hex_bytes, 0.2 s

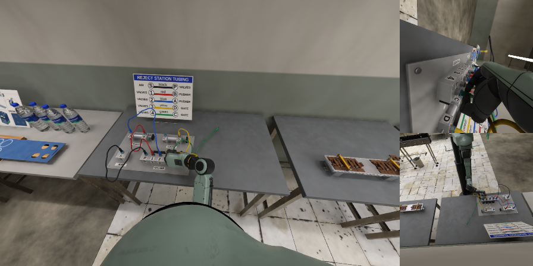R -151 660 434, -24 49 84, -96 -2 -27, 0, tips 21 42 129, 24 68 131, 8 53 81, -13 50 71. Base. Head -15 48. Camera 737, 0 74 67, 100 0 0

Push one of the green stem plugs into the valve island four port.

7F77FA7D0800800800E3780B7BB8068008558028007F580B7FD7DE867800800800800800
